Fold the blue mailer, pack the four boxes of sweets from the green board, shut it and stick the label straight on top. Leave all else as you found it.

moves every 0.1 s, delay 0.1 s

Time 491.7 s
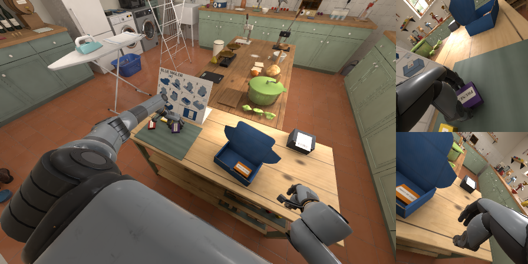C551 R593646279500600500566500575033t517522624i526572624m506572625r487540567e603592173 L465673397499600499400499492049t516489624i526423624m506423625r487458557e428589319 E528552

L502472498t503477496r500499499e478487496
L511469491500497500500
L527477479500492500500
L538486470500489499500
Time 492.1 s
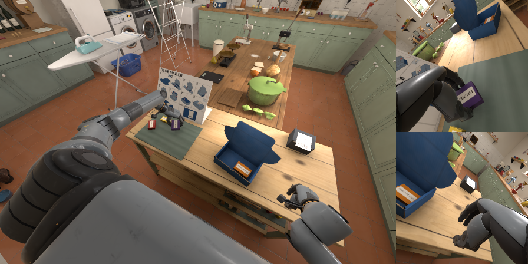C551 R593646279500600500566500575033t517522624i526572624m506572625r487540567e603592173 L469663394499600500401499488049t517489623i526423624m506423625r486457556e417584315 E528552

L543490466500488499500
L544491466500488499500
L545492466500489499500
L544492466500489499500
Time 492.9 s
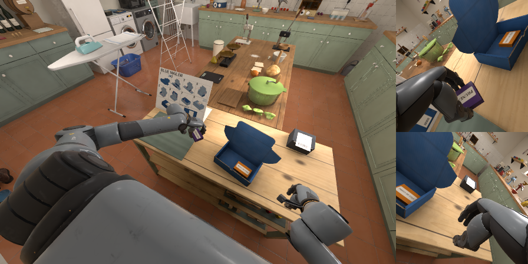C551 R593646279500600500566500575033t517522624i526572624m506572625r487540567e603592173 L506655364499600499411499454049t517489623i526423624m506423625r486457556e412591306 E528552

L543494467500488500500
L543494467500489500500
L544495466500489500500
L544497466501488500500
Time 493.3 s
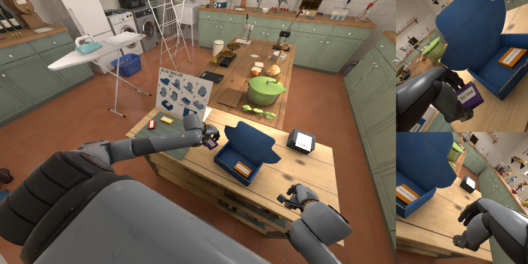C551 R593646279500600500566500575033t517522624i526572624m506572625r487540567e603592173 L527653348500600499422499437049t517489623i526423624m506423625r486457556e424604301 E528552

L544498466501488500500
L540503472500490500500
L535512482500492500500
L525514491500495500500
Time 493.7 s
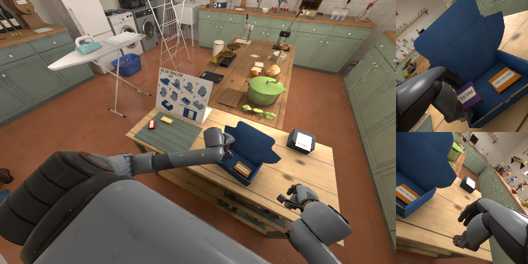C551 R593646279500600500566500575033t517522624i526572624m506572625r487540567e602592173 L544654337500600499433500426049t517489623i526423624m506423625r486457556e440614297 E528552

L511508497
hold
hold
hold
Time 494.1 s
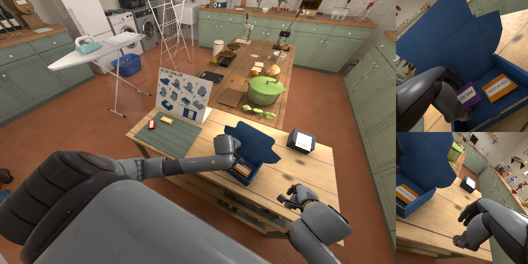C551 R593646279500600500566500575033t517522624i526572624m506572625r487540567e603592173 L547656336500600499434500425049t517489623i526423624m506423624r486457556e443615296 E528552

hold
L502510502
L503521504
L502527503
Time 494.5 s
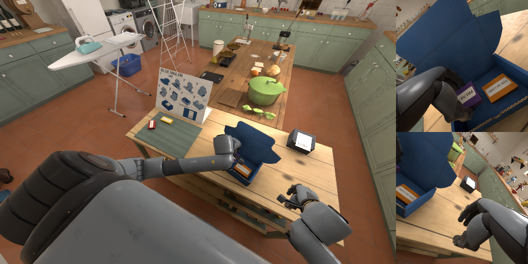C551 R593646279500600500566500575033t517522624i526572624m506572625r487540567e603592173 L548659336500600499434500425049t517489623i526423624m506423625r486457556e444616295 E528552

L500527502t501478497
L500526500e502501498
L500525499
L499518500
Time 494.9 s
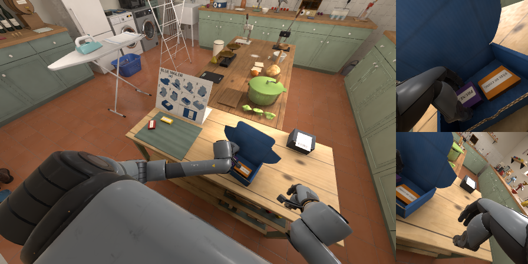C551 R593646279500600500566500575033t517522624i526572624m506572625r487540567e603592173 L548671337500600499434500425049t517489623i526423624m506423625r486457556e445617294 E528552

L499511500
L500504500
hold
hold
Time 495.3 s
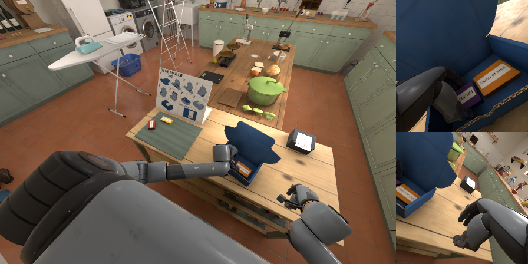C551 R593646279500600500566500575033t517522624i526572624m506572625r487540567e603592173 L548675337501600500434500425050t517489623i526423624m506423624r486457556e446617293 E528552

Lt501489499i500506499m500506499
L500500500t501500500i500501500m500501500
L500499500t500501500i500499500m500499500
Lt500501500i500498500m500498500
L500498500t500501500i500498500m500498500
L500496500t500502500i500497500m500497500
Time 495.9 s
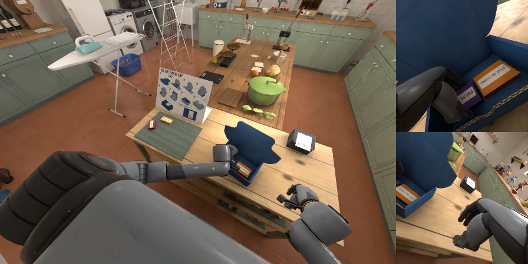C551 R593646279500600500566500575033t517522624i526572624m506572625r487540567e603592173 L548674337500600499434500425055t517492623i527421624m506420625r486457556e446617293 E528552

L500490500t500507500i501491500m500491500r500501504
L499481500t500511500i501486500m500486500r500501505
L498467498t500507500r500501505
L495457496r500501505
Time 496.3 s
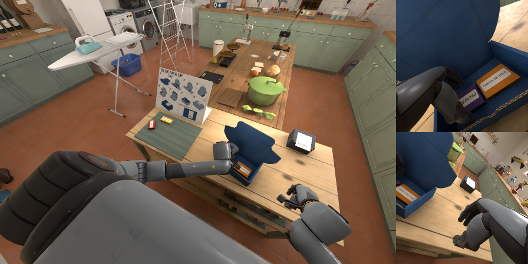C551 R593646279500600500566500575033t517522624i526572624m506572625r487540567e602592173 L548666337501600500434500425077t517501623i528408625m506408625r487458561e444616294 E528552

L486461494500497501500i500498500r500501505
L476471496500493501500m500499500r500501504e482497497
L470485505500487500500e481499493
L467496513500483500500
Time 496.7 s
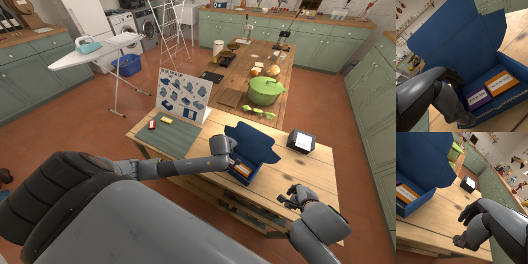C551 R593646279500600500566500575033t517522624i526572624m506572625r487540567e603592173 L537653337501600500445500416079t517501623i528406625m506406625r487460566e437615293 E528552

L466501518500481501500
L467501518500481501500
L467501518500481501500
L466501518500481500500
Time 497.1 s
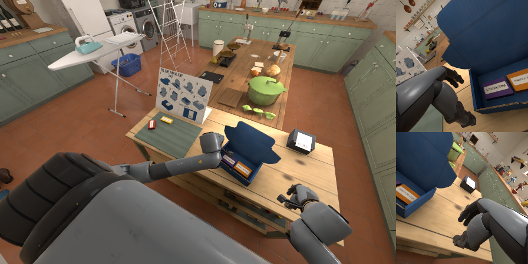C551 R593646279500600500566500575033t517522624i526572624m506572625r487540567e603592173 L524653344500600500468500405079t517501623i528406625m506406625r487460566e432616288 E528552

L466501518500481500500e491499493
L466501518500481501500
L466501519500481501500
L467502518500481500500
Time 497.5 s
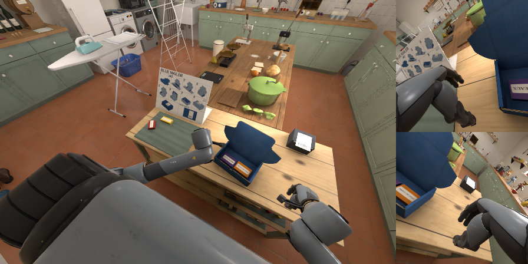C551 R593646279500600500566500575033t517522624i526572624m506572625r487540567e603592173 L509654352501600499496499400079t517501623i528406625m506406625r487460566e429616284 E528552

L467502518500481501500
L467501518500481501500
L466500518500481500500e498499499
L466501518500481500500
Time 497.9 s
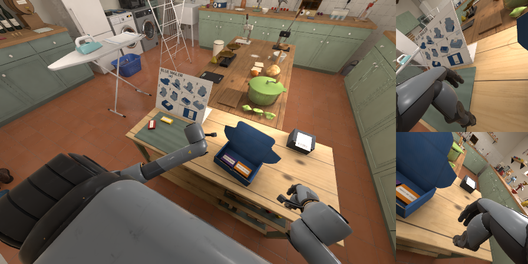C551 R593646279500600500566500575033t517522624i526572624m506572625r487540567e603592173 L495654360501600499525499403079t517501623i528406625m506406625r487460567e428616282 E528552

L467501518501481501500
L468501518501482501500
L467500518500482501500
L466500518500481500500
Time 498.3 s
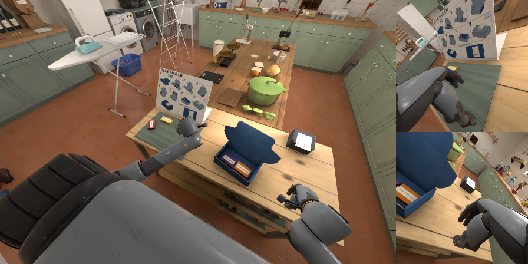C551 R593646279500600500566500575033t517522624i526572624m506572625r487540567e603592173 L480655368501600500551499414079t517501623i528406625m506406625r487460567e429617282 E528552

L467501518500481500500e503499507
L467501519500481501500e503498510
L466500519500481501500
L467500518500481500500
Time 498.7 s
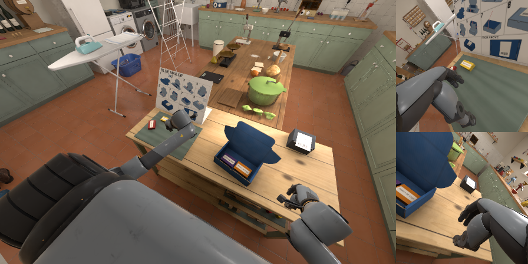C551 R593646279500600500566500575033t517522624i526572624m506572625r487540567e603592173 L463655377501600500576499435079t517501623i528406625m506406625r487460567e430616286 E528552

L467501517500481500500
L467501518500482501500
L466501518500481501500
L466500518501481501500
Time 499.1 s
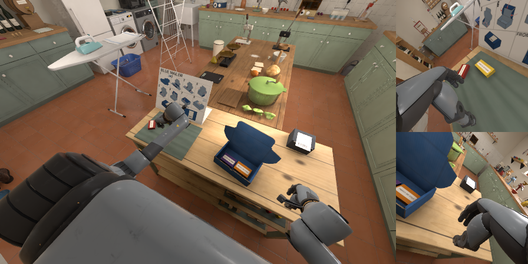C551 R593646279500600500566500575033t517522624i526572624m506572625r487540567e603592173 L449656385501600500591499459079t517501623i528406625m506406625r487460567e434615291 E528552

L467500518501481501500e504492519
L467500518500481500500
L466501518500481500500
L467501518500482501500
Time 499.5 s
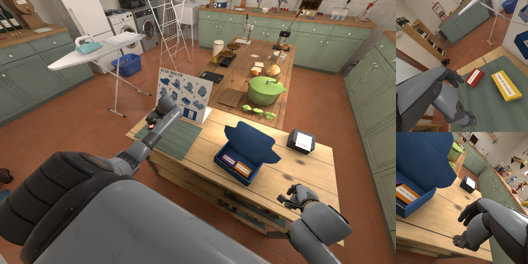C551 R593646279500600500566500575033t517522624i526572624m506572625r487540567e603592173 L434656393501600500599499487079t517501623i528406625m506406625r487460567e437611300 E528552

L467501518500482501500
L470503517501482500500
L477511513501486500500
L484517509500491501500
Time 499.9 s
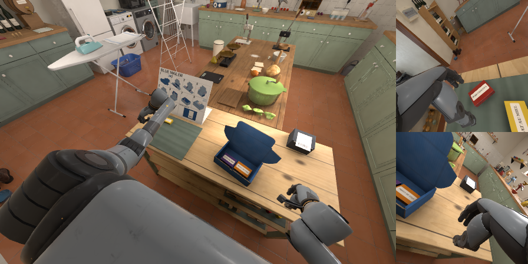C551 R593646279500600500566500575033t517522624i526572624m506572625r487540567e603592173 L423659400501600500599499510079t517501623i528406625m506406625r487460567e441604311 E528552

L492513504
hold
L500500500
hold
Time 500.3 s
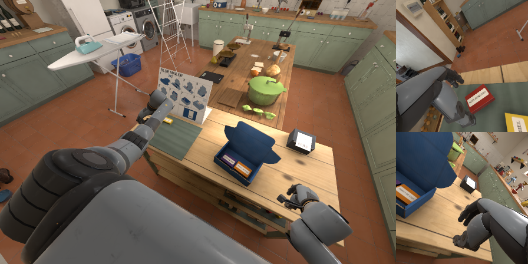C551 R593646279500600500566500575033t517522624i526572624m506572625r487540567e603592173 L421662400500600500599500512079t517501623i528406625m506406625r487460567e443602313 E528552

L500502501t500496500i500503500m500503500
R500500500 L500512509500499500500t500494500i499505500m500505500
L500522516t500494500i499505500m500505500
L499521514t500495500i499505500m500505500e523474525
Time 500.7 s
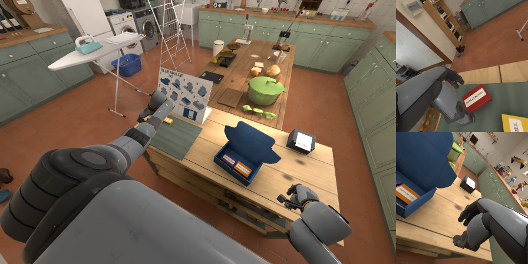C551 R593646279500600500566500575033t517522624i526572624m506572625r487540567e603592173 L421667404500600500599500513069t517496623i527410625m506410625r487460567e448597319 E528552

L502518507500500499500t500495500i499505500m500505500e520477519
L500511504501500500500t500495500i499505500m500505500e521479516
L498503506503500500500t500495500i500505500m500505500e513487510
L496500505t500495500i500505500m500505500e496496503
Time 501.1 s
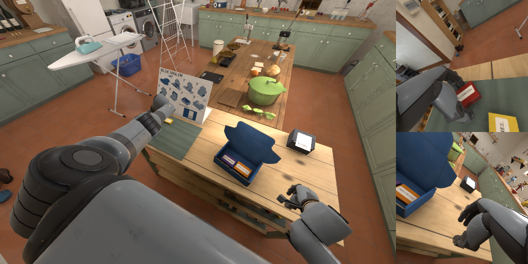C551 R593646279500600500566500575033t517522624i526572624m506572625r487540567e602592173 L421672407501600502599499513056t517490623i527417625m506417625r487460567e456589326 E528552

L496505499500499500500t500496500i500505500m500505500e492499500
Lt500496500i500505500m500505500e496499501
Lt500496500i500505500m500505500
L501500500t500496500i500505500m500505500
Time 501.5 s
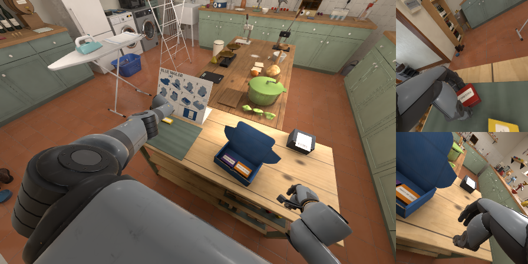C551 R593646279500600500566500575033t517522624i526572624m506572625r487540567e603592173 L421674406500600501599499514046t517486624i526423625m506423625r487460567e454589326 E528552

Lt500501500i500501500m500505500
Lt500493500i500503500m500503499r500500499
L500500500t501484498i500506499m500505498r500500497
Lt501477496i499509498m500508497
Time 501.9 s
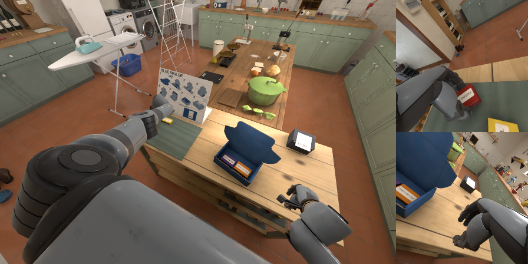C551 R593646279500600500566500575033t517522624i526572624m506572625r487540567e603592173 L421674407501600501599499514043t517484624i526424625m506424625r487460565e453589326 E528552

Li499510498m500509497r500500497
Lt502478496i499512498m500511497r500500497
Lr500500497
Lr500500497
hold
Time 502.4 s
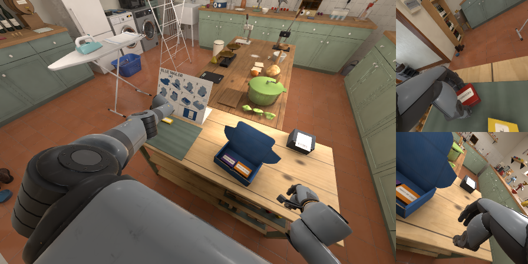C551 R593646279500600500566500575033t517522624i526572624m506572625r487540567e603592173 L421674407500600501599499514042t517484624i526425624m506424624r487460561e453589326 E528552

Lr500499497
hold
hold
L501499498499500500500r500499499e490503498
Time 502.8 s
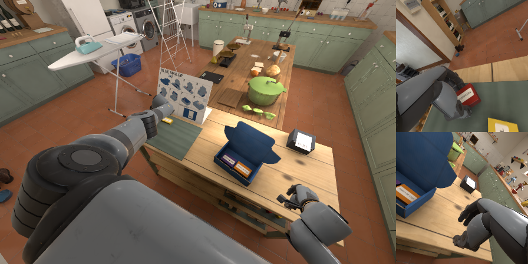C551 R593646279500600500566500575033t517522624i526572624m506572625r487540567e603592173 L421674406500600501599500513042t517484624i526425624m506424624r487459557e453589326 E528552

L502494498e476505495
L501480500e462505490
L503469499500501500500
L512472493500507500500
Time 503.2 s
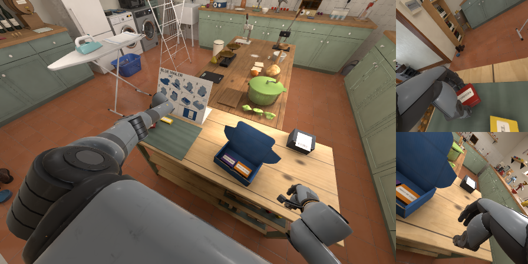C551 R593646279500600500566500575033t517522624i526572624m506572625r487540567e603592173 L422664406500600501599500512042t517484624i526425624m506424624r487458557e439591322 E528552

L525484485500514500500
L533492479500518500500
L537495477499518499500
L537497477499518499500
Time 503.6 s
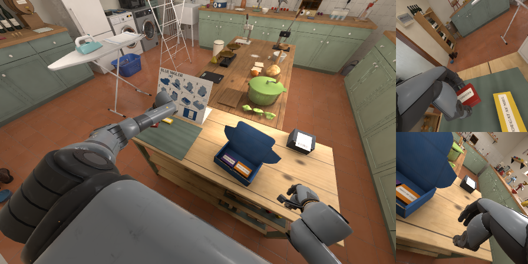C551 R593646279500600500566500575033t517522624i526572624m506572625r487540567e603592173 L436660397500600501599500486042t517484624i526425624m506424624r487458557e424594313 E528552

L538498477499519499500e483501487
L538498477499519500500
L538497477499519500500
L537497477499519499500
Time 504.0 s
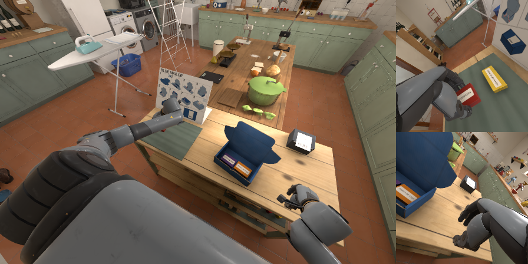C551 R593646279500600500566500575033t517522624i526572624m506572625r487540567e603592173 L451659388500600501593500462042t517484624i526425624m506424624r487458557e419595308 E528552

L537497478499518499500
L538497478500518500500e496499497
L537497477500519500500
L537496478500519499500
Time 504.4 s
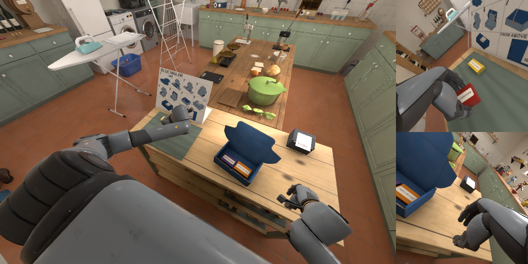C551 R593646279500600500566500575033t517522624i526572624m506572625r487540567e603592173 L469657377500600501576500435042t517484624i526425624m506424624r487458557e416595306 E528552

L537497477499518499500
L537496478499518500500
L537496478500518500500e503501503
L538497477500519500500e504500504
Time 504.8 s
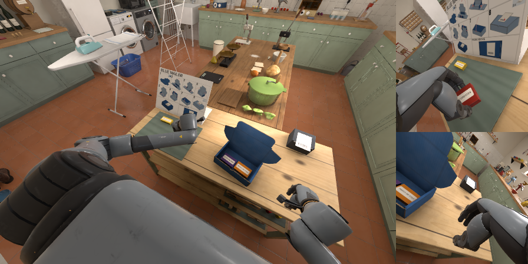C551 R593646279500600500566500575033t517522624i526572624m506572625r487540567e603592173 L483656368500600500559500419042t517484624i526425624m506424624r487458557e417596306 E528552

L537497477500519500500t504478495r500499499e506502503
L537496478499518499500e508503503
L537496477499518499500e509503504
L537497477500518500500e510503505
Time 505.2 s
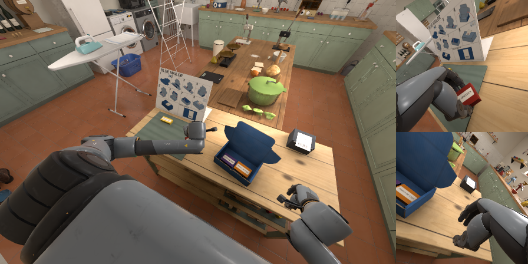C551 R593646279500600500566500575033t517522624i526572624m506572625r487540567e603592173 L499654359500600500534500406042t518484623i526425625m506425624r486457556e421597307 E528552

L538498477500519500500
L536497478500518500500
L537497477500518499500t501478496m500510498
L537498477499519499500e515503507
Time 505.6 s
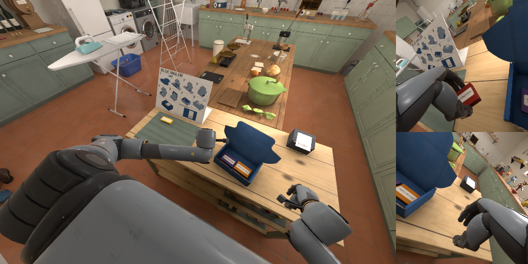C551 R593646279500600500566500575033t517522624i526572624m506572625r487540567e603592173 L517653347500600500503500400042t518484623i526425625m506425625r486457556e427599309 E528552

L537498477499519500500e516502508
L537497477500518500500e518503507
L537498477500518499500e519503506
L538498477500519499500e520502506
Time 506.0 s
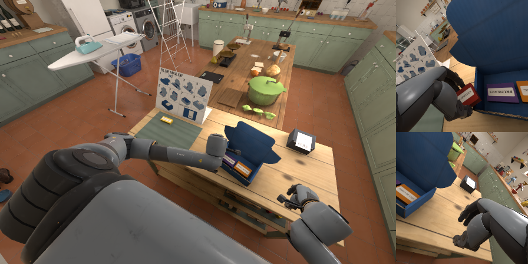C551 R593646279500600500566500575033t517522624i526572624m506572625r487540567e603592173 L531652338500600500479500402042t518484624i526425625m506425625r486457556e435600313 E528552

L538498477500519500500e522502506
L537499477499518500500e523502506
L537499477499518499500e523501506
L538499477500518499500e524500505
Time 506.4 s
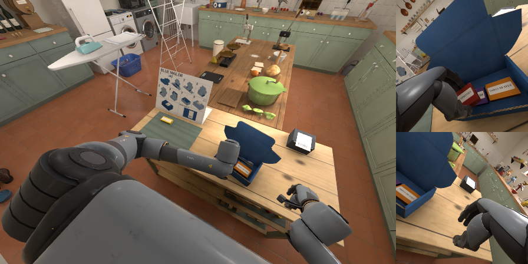C551 R593646279500600500566500575033t517522624i526572624m506572625r487540567e603592173 L548652328500600500452499412042t518484624i526425625m506425625r486457556e445601315 E528552

L536500478500518499500e525500504
L531507485500514500500e522500502
L524514494500509500500
L514511499499505499500
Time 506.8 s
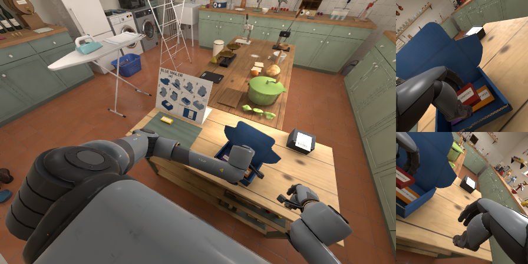C551 R593646279500600500566500575033t517522624i526572624m506572625r487540567e602592173 L561655322499600500435500424042t518484624i526425625m506425625r486457556e455602316 E528552

hold
L500500501
hold
L500501500
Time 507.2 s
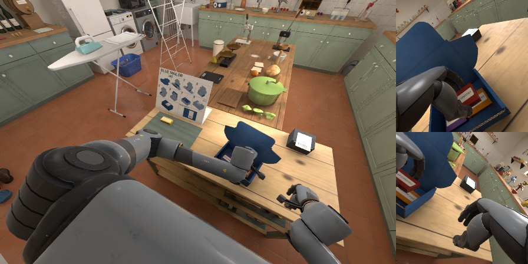C551 R593646279500600500566500575033t517522624i526572624m506572625r487540567e603592173 L563656322500600499433500425042t518484624i526425625m506425625r486457556e456602316 E528552

L503511501
L507522501
L506528501
L503528500
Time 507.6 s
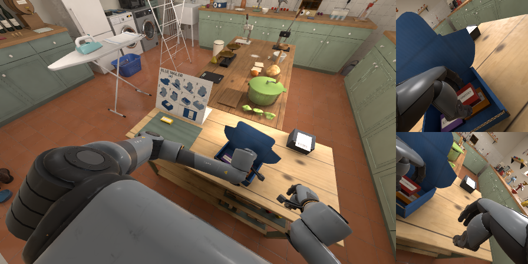C551 R593646279500600500566500575033t517522624i526572624m506572625r487540567e602592173 L565664322500600499434499425042t518484624i526425625m506425625r486457556e458604314 E528552

L500521500e503504496
L499512500
L499505501
hold
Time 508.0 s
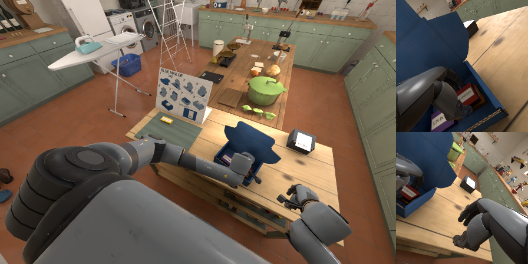C551 R593646279500600500566500575033t517522624i526572624m506572625r487540567e603592173 L565670322500600499434500425042t518484624i526425625m506425625r486457556e459605312 E528552

Lt501478496
hold
Lt500482497i499509499m500508498
Lt500493499i500503499m500503499
L499500500t501500500i500499500m500499500
Lt500501500i500499500m500499500
L500500500t500502500i500499500m500499500
L500499500t500502500i500498500m500498500
L500497500t500504500i500495500m500494500r500501501
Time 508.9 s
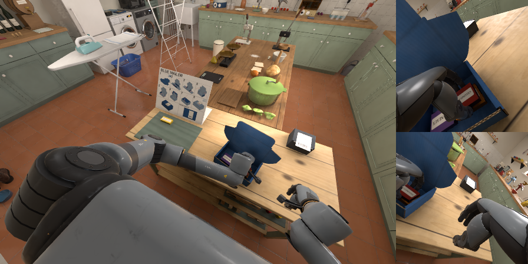C551 R593646279500600500566500575033t517522624i526572624m506572625r487540567e603592173 L565670322500600499434499425048t517487624i526422625m506422625r486457556e459605312 E528552

L500490500t500509500i501490500m500490500r500501505
L499482499t500510500i501489500m500489500r500503506
L495470495r500502507
L489461491r500501505e488491509
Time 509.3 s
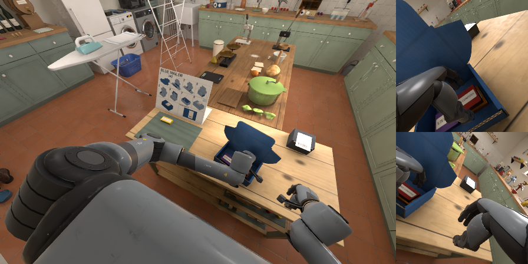C551 R593646279500600500566500575033t517522624i526572624m506572625r487540567e602592173 L563660321501600499434500425070t517497624i527410625m506410625r487460563e457604314 E528552

L476468501500499500500r500500504e477489510
L465482517500498501500t499500500e466488508
L458494528500497501500e460487506
L458500532500497500500e459484504
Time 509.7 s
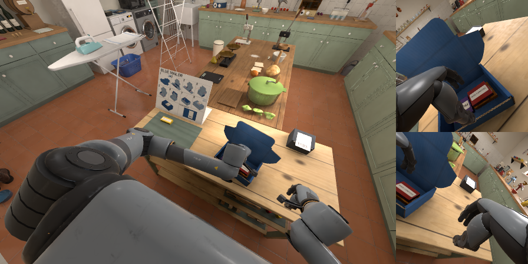C551 R593646279500600500566500575033t517522624i526572624m506572625r487540567e603592173 L551653327500600500436500423071t517497624i528410625m506410625r487460566e444599317 E528552

L459501534500498500500
L459500534500498500500
L459501533500497500500
L458501534500497500500
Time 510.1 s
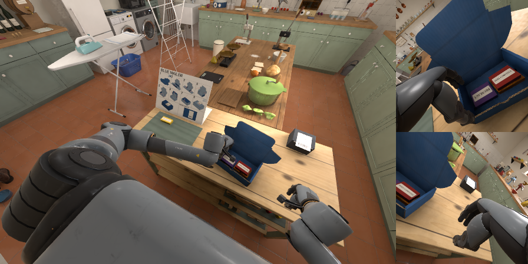C551 R593646279500600500566500575033t517522624i526572624m506572625r487540567e603592173 L531654343501600500439500421071t516497624i528410625m506410625r487460566e427591317 E528552

L458501534500498500500e471476498
L459501534500498500500e473475498
L459501534500497501500e476476497
L459501534500497501500e479478496
